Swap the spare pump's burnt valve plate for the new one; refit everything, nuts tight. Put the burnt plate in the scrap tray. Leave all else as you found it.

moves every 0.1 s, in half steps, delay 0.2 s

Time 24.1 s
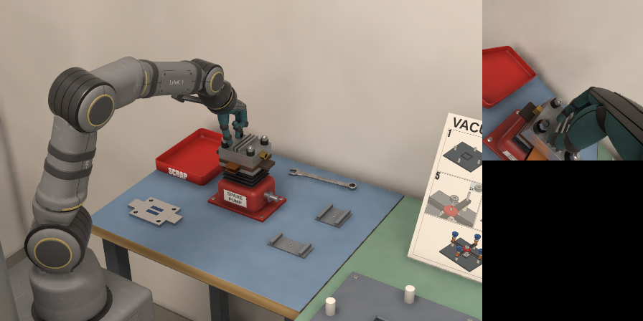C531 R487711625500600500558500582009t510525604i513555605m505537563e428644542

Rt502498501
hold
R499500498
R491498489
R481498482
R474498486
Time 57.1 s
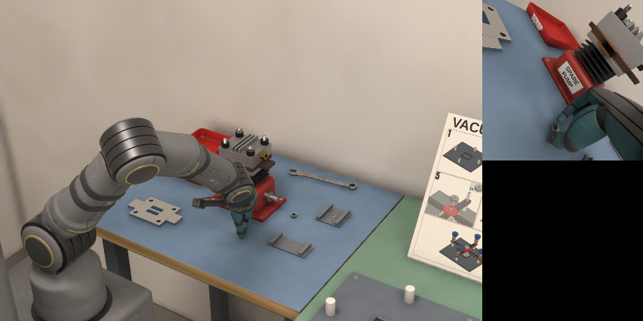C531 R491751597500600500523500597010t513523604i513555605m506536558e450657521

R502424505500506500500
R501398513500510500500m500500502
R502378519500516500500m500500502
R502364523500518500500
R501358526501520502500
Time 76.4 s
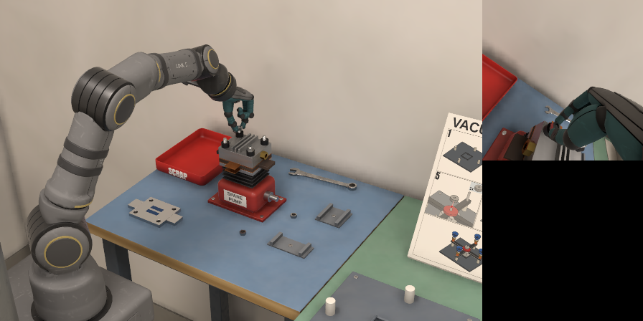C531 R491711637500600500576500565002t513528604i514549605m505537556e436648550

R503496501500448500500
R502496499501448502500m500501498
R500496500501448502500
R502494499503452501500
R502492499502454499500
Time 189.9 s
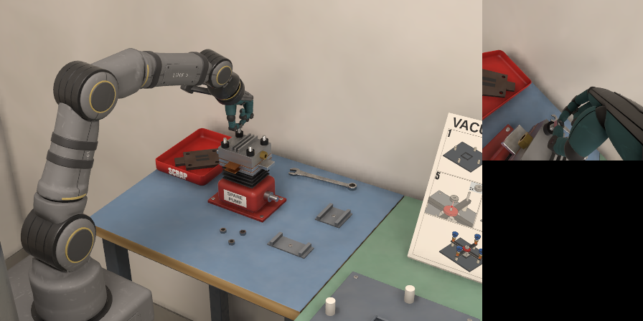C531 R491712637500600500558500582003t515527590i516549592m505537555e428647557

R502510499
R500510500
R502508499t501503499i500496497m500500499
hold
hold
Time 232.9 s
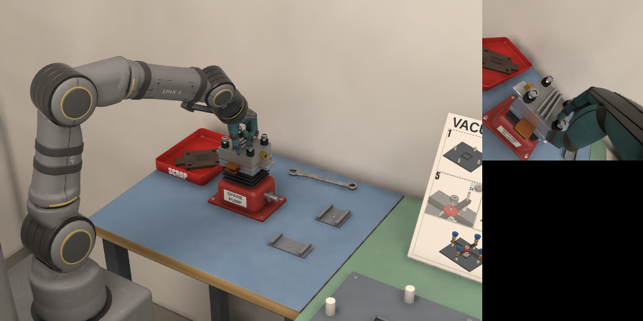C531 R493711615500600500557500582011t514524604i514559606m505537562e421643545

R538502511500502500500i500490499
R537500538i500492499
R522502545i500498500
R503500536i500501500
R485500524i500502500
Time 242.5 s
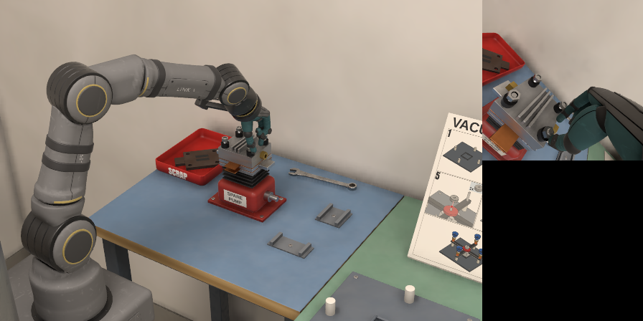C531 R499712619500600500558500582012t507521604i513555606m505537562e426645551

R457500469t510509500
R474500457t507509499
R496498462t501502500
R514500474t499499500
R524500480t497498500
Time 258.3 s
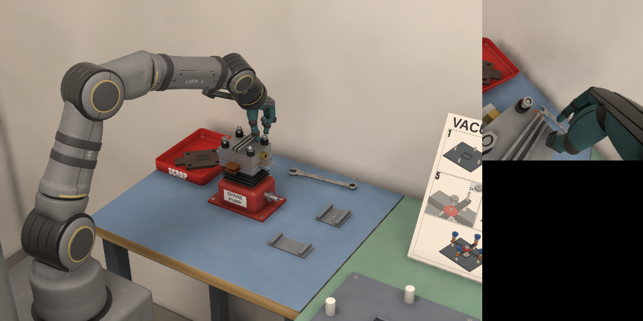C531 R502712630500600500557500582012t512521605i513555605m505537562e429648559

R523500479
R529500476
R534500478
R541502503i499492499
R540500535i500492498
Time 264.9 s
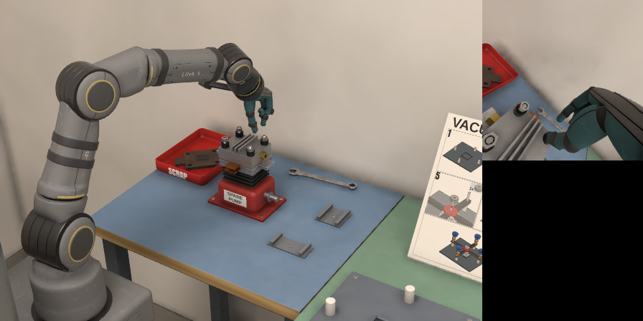C531 R500706631500600500558500582010t513523604i513555605m505537562e427648558

R494526505
hold
hold
hold
R502500499
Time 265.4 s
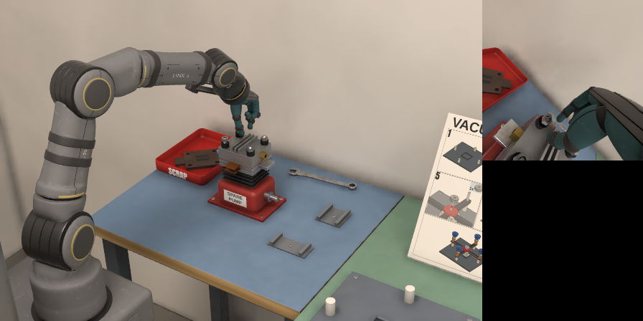C531 R494711635500600500558500582010t513523604i513555605m505537562e426647559

R503500501
R508500512e501508517
R512500526
R504500529
R494500527
R483498521
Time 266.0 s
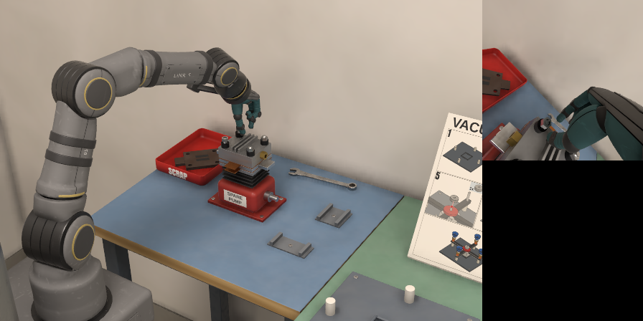C531 R495711637500600500558500582010t513523604i513555605m505537562e426648561

R478498519
R473500519t503501500
R470500516t506502500
R460500494t508504500
R454500470t510507500
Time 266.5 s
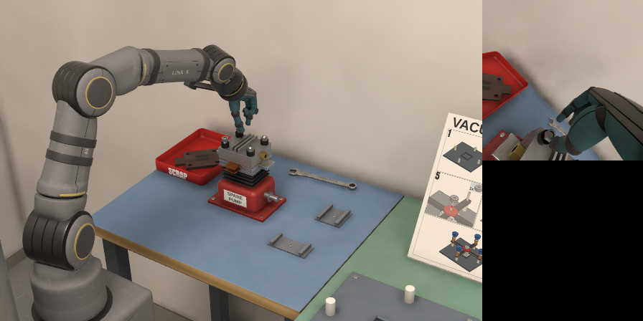C531 R493711640500600500558500582014t504519604i513555605m505537562e425649563

R471500460t511509499
R495500460t503503500
R514500474t500499500
R524500480t497498500
R530500478
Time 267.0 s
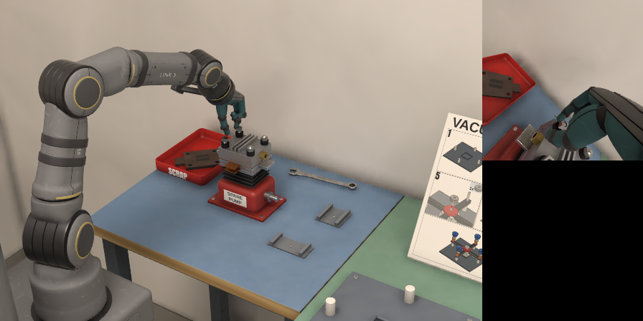C531 R487711636500600501557499582009t515525604i513556605m505537562e422646557

R535500480
R543500503i499493499
R541500532i500492499
R527500545i500497499
R506500539i499500500
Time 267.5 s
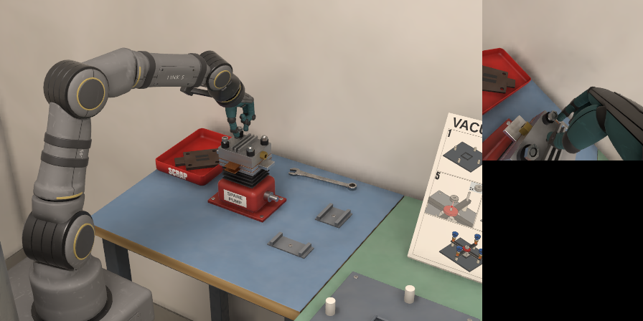C531 R492711634500600500558500582011t513523604i513556605m505537562e423646558

R487500525i500501500
R478500519
R474500520i500501500
R470500516t506502501
R460500494t508504501
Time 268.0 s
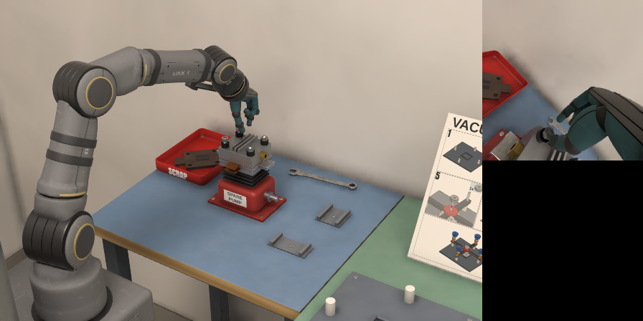C531 R493711640500600500558500582012t507521604i513555605m505537562e426649563

R456500470t510508500
R473500460500500500500t509509499
R495498460t502502499
R514500472t499499500
R524500480
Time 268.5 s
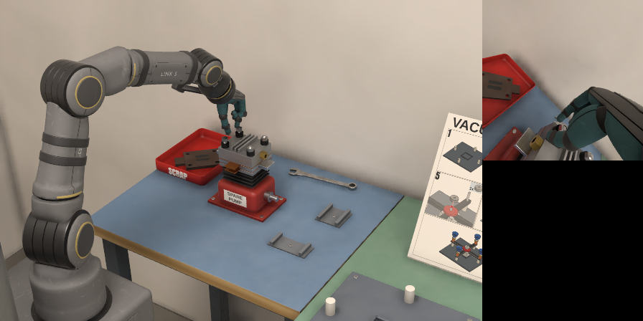C531 R487711637500600500557499582009t515525604i513556605m505537562e422647559

R530500478
R535500480i499496499
R539500504i499492499
R540500535i500492499
R527502545i500497500
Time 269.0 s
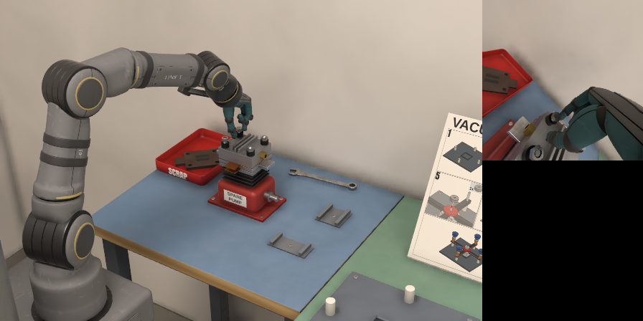C531 R491711633500600500557500582012t513523605i512559606m505537562e423646557

R508502538i500501500
R489500525
R478498519
R474498520
R468500517
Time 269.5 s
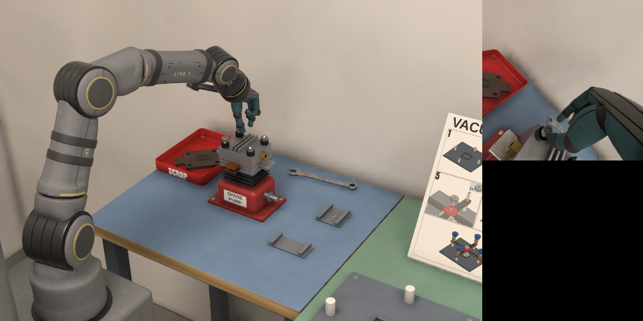C531 R494712639500600500557500582011t509522604i513555605m505537562e426649563

R460500494t507503500
R454500470t509507500
R473500460t510509499
R495500460t503503499
R514500472t500499500
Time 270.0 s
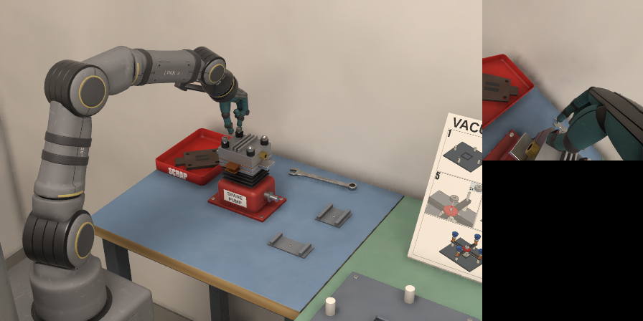C531 R487712639500600500557500582011t512523605i513556605m505537562e423648561

R524500480
R530500478
R535500480i499497499
R541500503t499500500i499492499
R540500535i500492499
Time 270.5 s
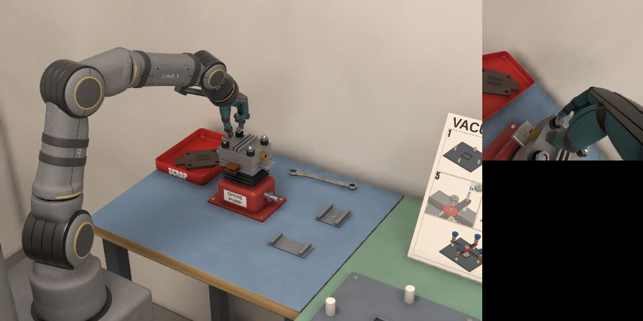C531 R489712634500600500557500582014t513523604i513562606m505537562e422646557

R527500545i500497500
R506502539i500501500
R489500525
R478500519
R474500520t503501500
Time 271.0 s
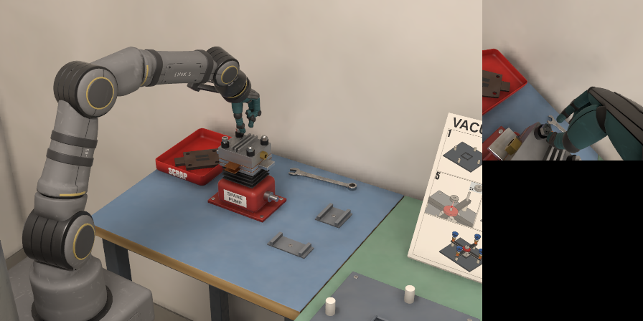C531 R494712639500600500557500582011t511522604i513555605m505537562e426649562

R470500516t506501500
R460500494t508503500
R456500470t509507500
R471500460t510509499
R495498460t503503500
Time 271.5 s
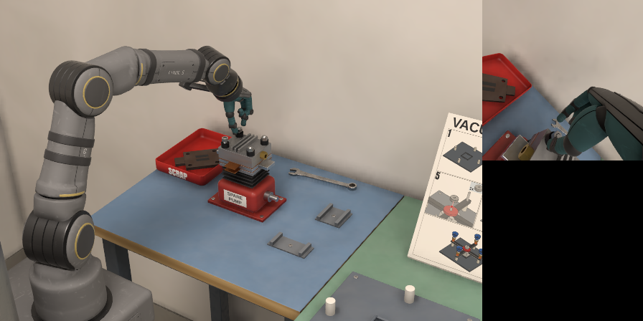C531 R489712640500600500557500582014t510519605i513556605m505537562e424649562

R514498472t500499500
R524500480
R530500478t498499500i500498500
R534500478
R534500489i499492499
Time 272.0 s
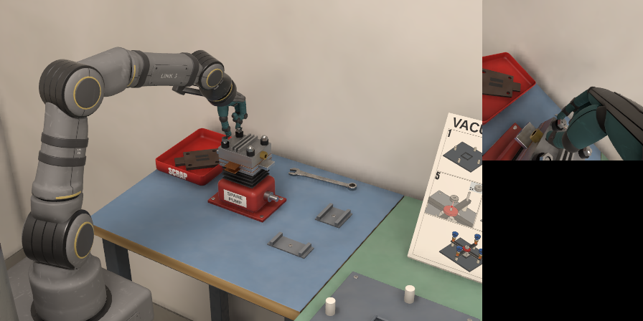C531 R487712635500600500557500582013t514523604i514560606m505537562e422646557

R530500508i500492498
R523500516i500496499
Ri500501500
hold
R503500501
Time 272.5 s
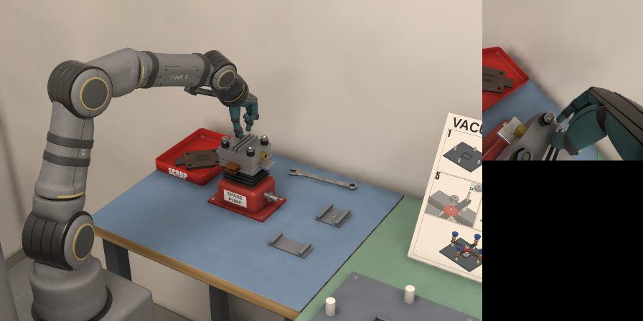C531 R494712634500600500557500582010t513523604i513554605m505537562e425647559

hold
hold
R508500514
R512500526t499500500
R505500531
R493500527
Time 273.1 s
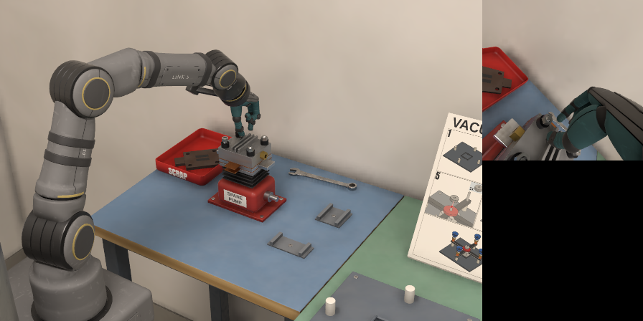C531 R494712635500600500557500582011t513523604i513556605m505537562e425648560

R481498522e488502512
R477498517
R473500519t503500500
R470500516
R460500494t508502501
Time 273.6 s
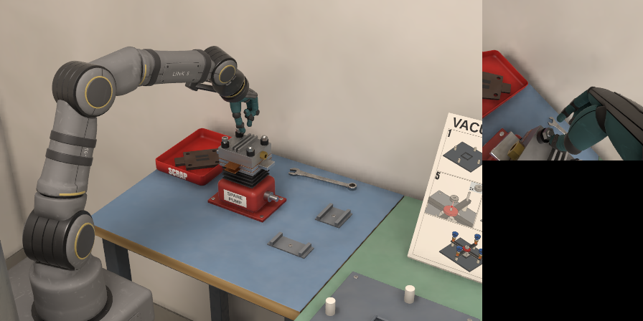C531 R493712640500600500557500582011t506522604i513556605m505537562e425649564

R454500470t512505501
R471500460t511508500
R495500460t504503500
R514500472t499500500
R523500479
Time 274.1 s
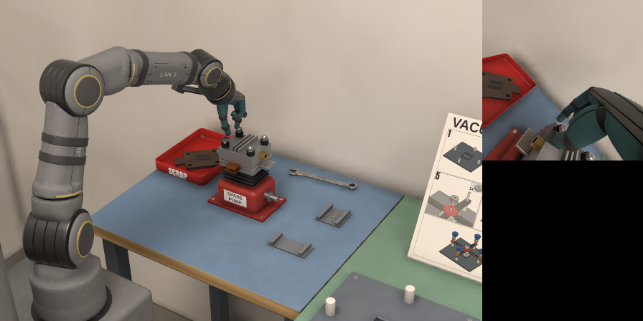C531 R486712637500600500557499582010t514524605i513556605m505537562e421647559

R530500478i499497500
R535500480
R539500504i500491499
R540500535i500492499
R527500545i500498499
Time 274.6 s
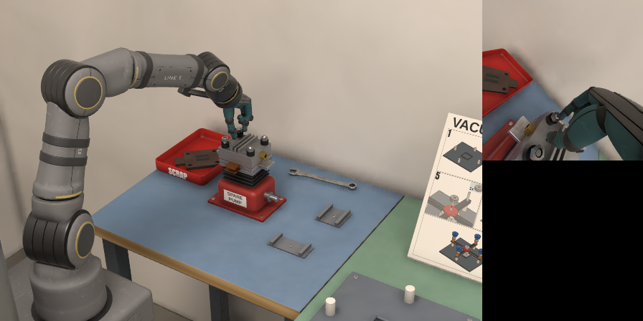C531 R491712633500600500557500582012t513523605i512559606m505537562e422646558

R506502539i500501500
R489500525
R478500519
R474500520
R470500516t506501500
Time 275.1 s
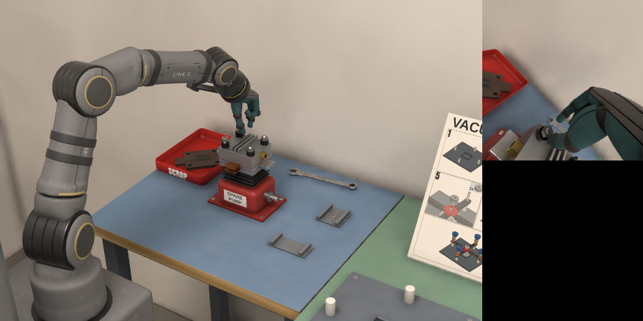C531 R494712639500600500557500582011t509522605i513555605m505537562e425649564

R462500493t508503500
R456500470t510507499
R473500460t510509499
R494498463t503503500
R514500472t499500500
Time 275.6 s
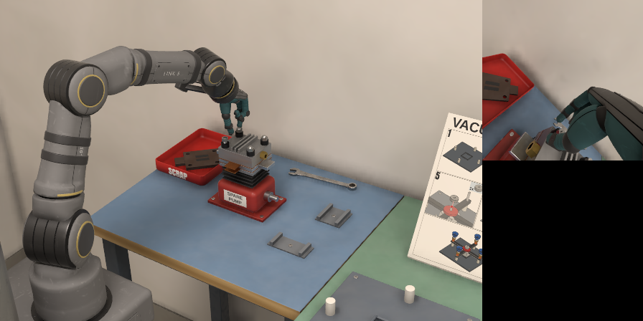C531 R487712639500600500557500582011t513523604i513555605m505537562e423648561

R523500479
R530500478
R535502480t499499500
R541502503i499492498
R539500533i500492498
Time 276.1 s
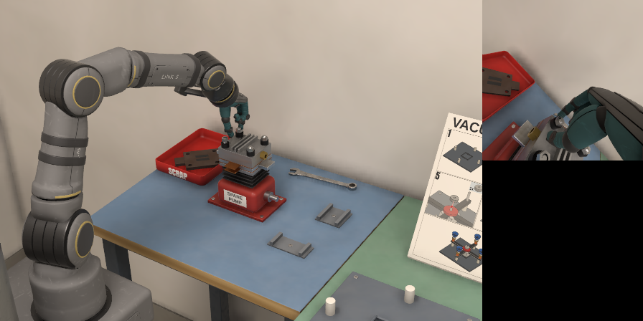C531 R489712634500600500557499582013t513524604i513562607m505537562e422646558

R527500545i500497499
R506500539i500501500
R489500525
R479498521
R474500520
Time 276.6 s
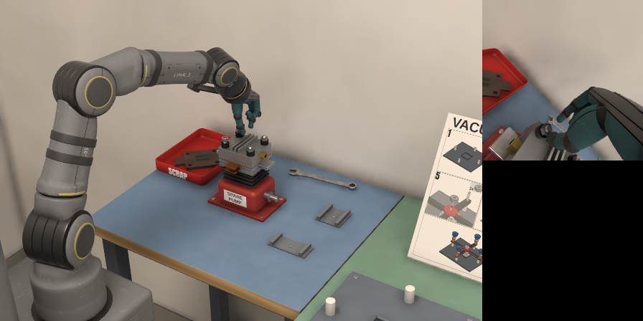C531 R494712639500600500557500582011t511522604i513555605m505537562e426649563

R470500516t506502501
R460500494
R456500470t510507500
R473500460t510509499
R495498460t502503499
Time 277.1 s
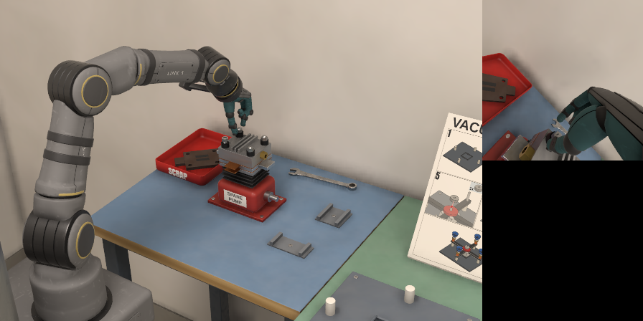C531 R489712640500600500557500582014t510519605i513555605m505537562e424649563

R514500472t499500500
R523500479i500499500
R530500478
R535500480t499499500i499496500
R541502503i499492499
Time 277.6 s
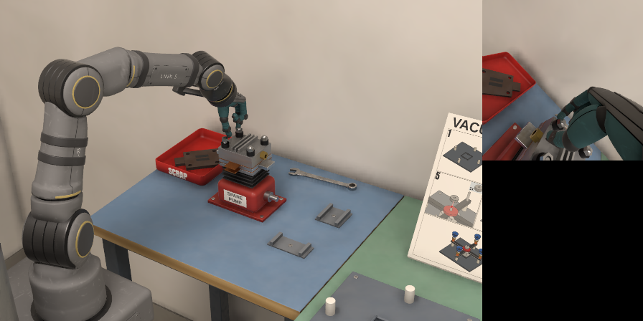C531 R488712635500600500557499582012t514524605i514560606m505537562e422646558

R540500535i499492499
R525500546i500497500
R506500539i500501500
R489500525
R480500518
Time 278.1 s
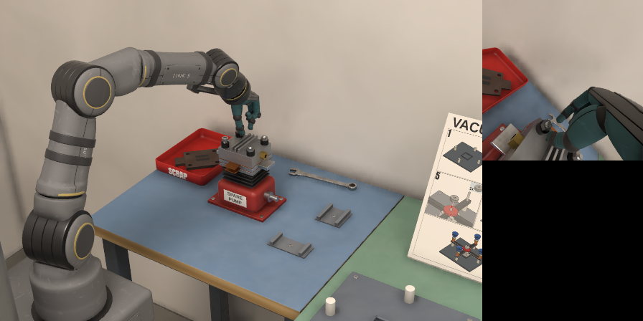C531 R495712638500600500557500582010t513523605i513554605m505537562e425649562

R474500520
R470500516t506502500
R460500494t508503500
R454500470t509507500
R471500460t510509499
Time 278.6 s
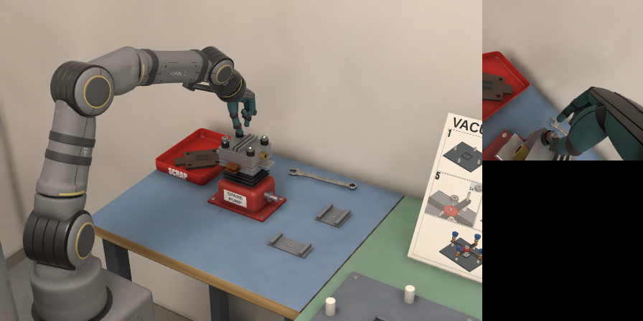C531 R491712640500600500557500582017t505517604i513556605m505537562e425649564

R494498461t503503500
R514498472t500499500
R523500479
R530500478t498499500
R535500480i499495499
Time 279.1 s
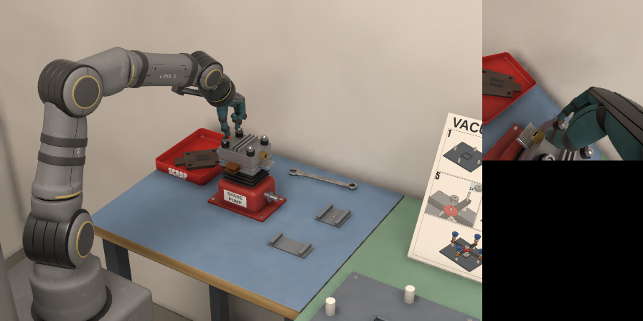C531 R487712635500600500557500582011t514524604i513559606m505537562e421646558

R539500504i499491499
R540500535i500491498e520524550
R527502545i500497499
R506502539i500501500
R489500525
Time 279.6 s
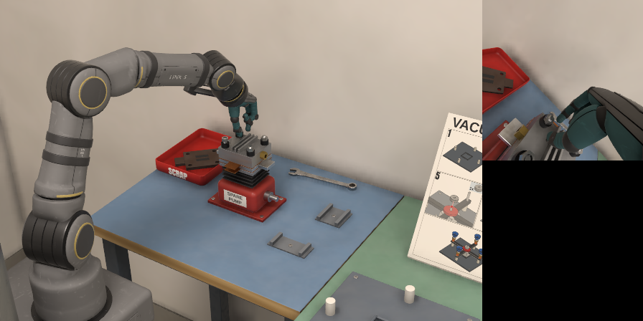C531 R494712636500600500557500582009t513523604i513553605m505537562e424647560

R479498521
R474498520
R470500516t506501500i500501500
R460500494t508503500
R454500470t509506500
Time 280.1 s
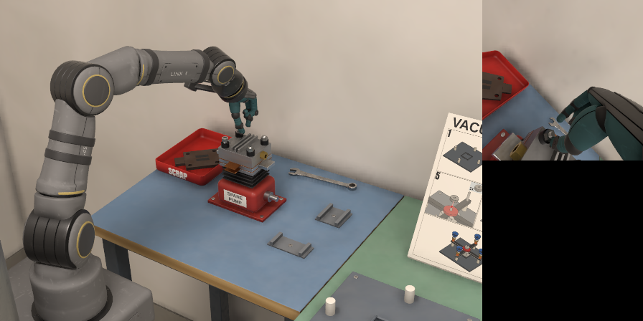C531 R493712640500600500557500582013t504520604i513555605m505537562e424649565

R469498461t511509500
R495498460t504503500
R514500472t501500500
R524500480t499498500
R539502489
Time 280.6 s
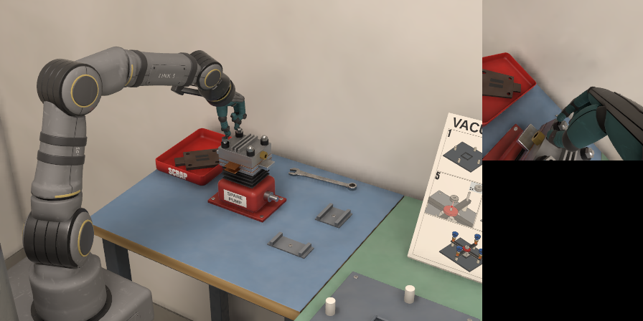C531 R487712636500600501557499582010t514525604i513558606m505537562e421646559

R549500496i499494499
R542500501i499491499
R524500505i500496500
Ri500499500
Ri500501500
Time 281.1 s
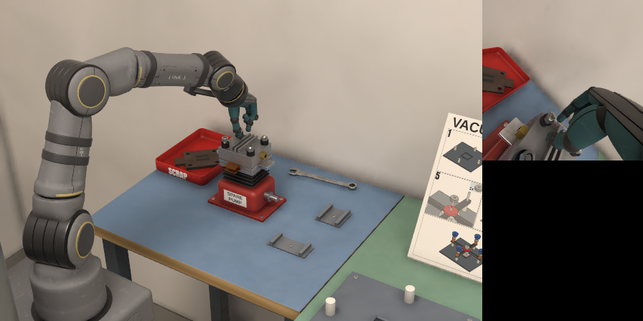C531 R493712635500600500557500582010t513523604i513555605m505537562e423647561

hold
Ri500501500
R502492499
R502478499t499500500
R492464488
R478460466
R465470446
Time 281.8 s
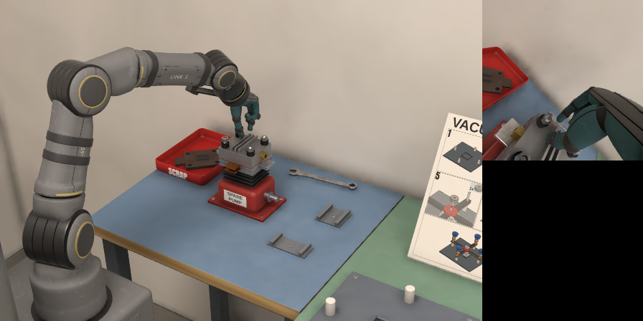C531 R494711635500600500557500582011t513523604i513555605m505537562e424648561

R457490434
R461512443
R476530462
R487532482
R498524495
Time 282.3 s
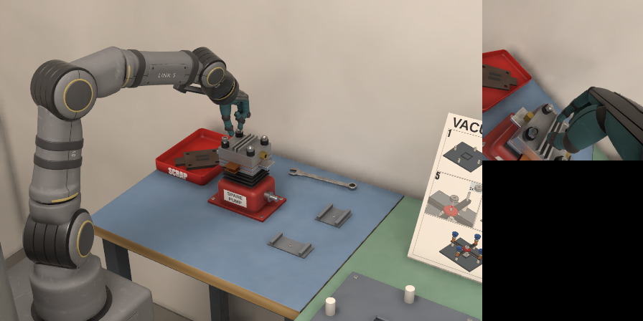C531 R488707626501600501557499582011t512523604i513555605m505537562e419643550

hold
hold
hold
hold
R506500513
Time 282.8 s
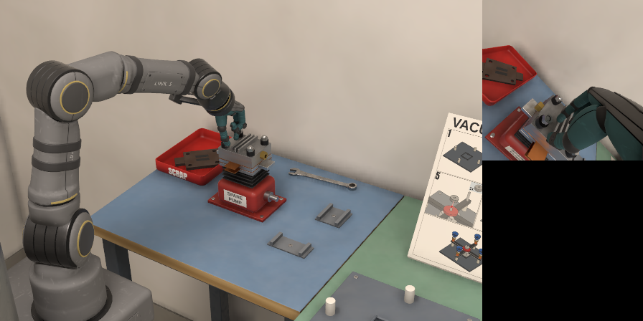C531 R486711624500600500557500582011t512523604i513555605m505537562e419643549

R510500526
R505500531
R494500527
R483498521
R478498519
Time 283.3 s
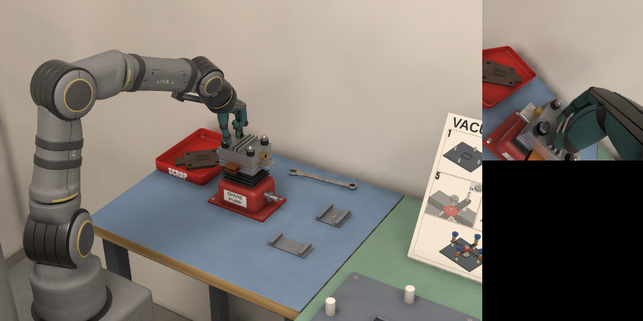C531 R487711627500600500557500582011t512523604i513555605m505537562e420644552

R474500520t503501500
R470500516t506503500
R460500494
R456500470t510508500
R473500460t509509499
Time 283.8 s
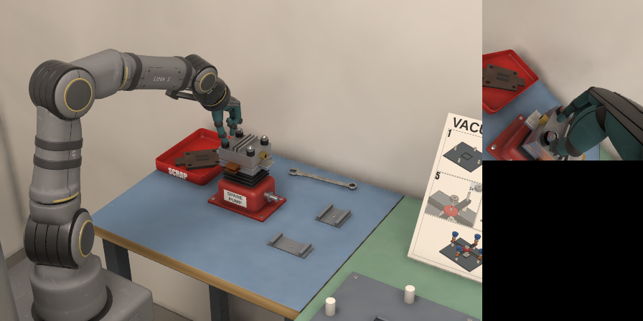C531 R483711629500600500557500582017t505516604i513555605m505537562e419644552

R496500462t502502500
R514500474t499499500
R523500479
R530500478
R535500480i499496499
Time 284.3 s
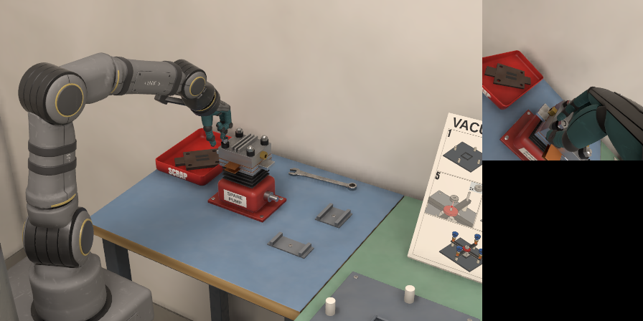C531 R479711624500600500557499582011t514524604i513558606m505537562e417642545

R541502503i499492499
R540500535i500492499
R527500545i500497499
R506500539i501500500
R487500525i500501500
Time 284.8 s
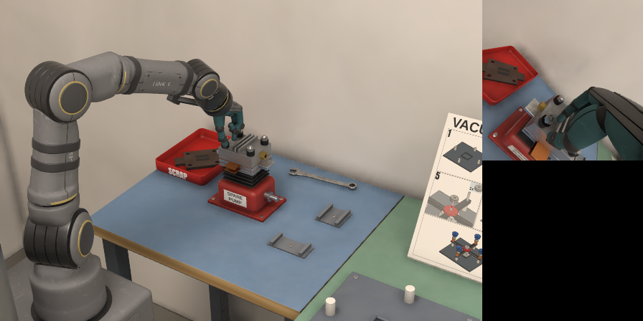C531 R486711625500600500557500582010t513523604i513554605m505537562e418643548

R479500521
R474500520
R471500518t506502500i500501500
R462500493t508505500
R458500471t510508500
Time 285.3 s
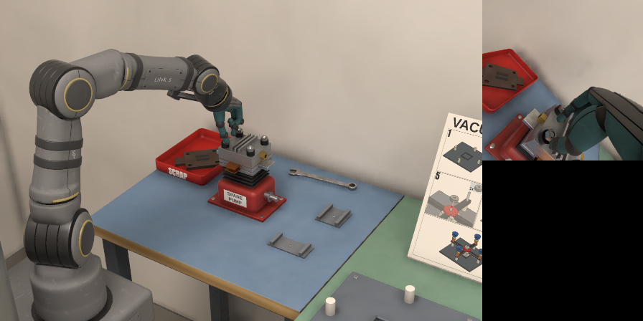C531 R485711629500600500557500582015t505518604i513555605m505537562e419644552

R474500457t508509499
R496500462t502502500
R514500474t499499500
R524500480t497498500
R530500478
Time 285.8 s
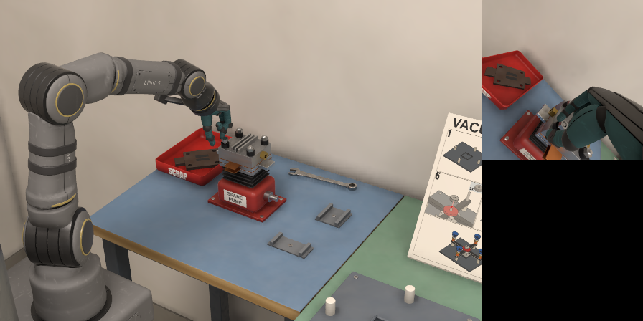C531 R479711625500600501557499582010t515525604i513557605m505537562e417642545

R533500481i499495499
R537502505i499491499
R540500535i500491499
R527500545i500497500
R506500539i500501500
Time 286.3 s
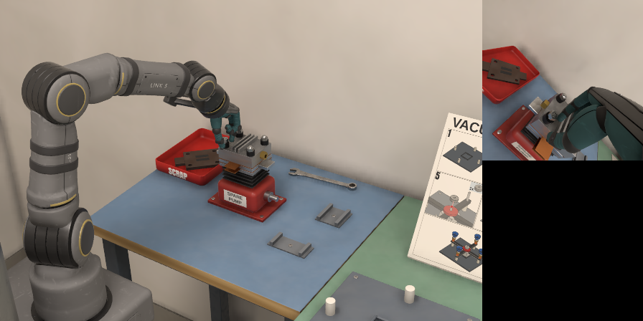C531 R484711623500600500557500582010t513523604i513555605m505537562e418642546

R489500525
R479500521
R476500520
R471500518t506502500
R460500494
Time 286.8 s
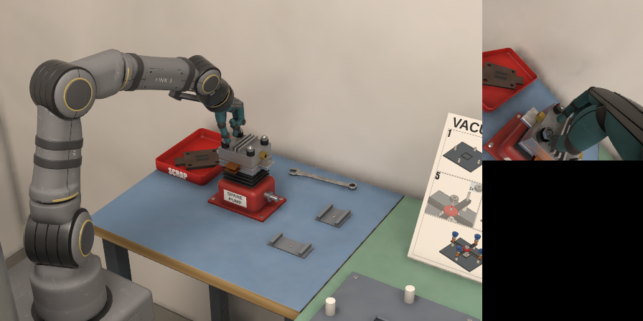C531 R485711628500600500557500582012t506521604i513555605m505537562e419644553

R456500470t510508500
R473500460t509509500
R496500462t502503500
R514500474t499499500
R523500479
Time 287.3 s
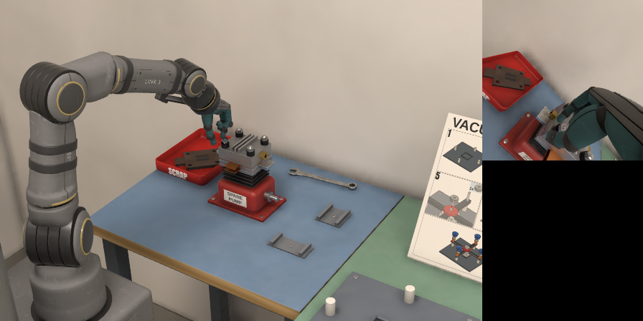C531 R479711626500600500557499582009t515524604i513555605m505537562e417642547

R529500476
R533500481
R539502504i499492499
R540502535i500492499
R527502545i500497499
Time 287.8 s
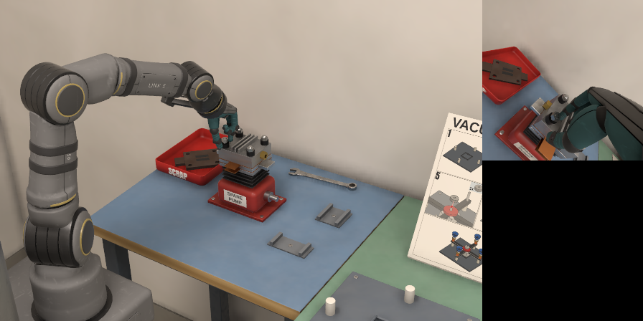C531 R483711622500600500557500582012t513523604i512559606m505537562e417642545

R506500539i501500500e500510539
R488500527i500502500
R479498521
R476500520
R470500516t506502500
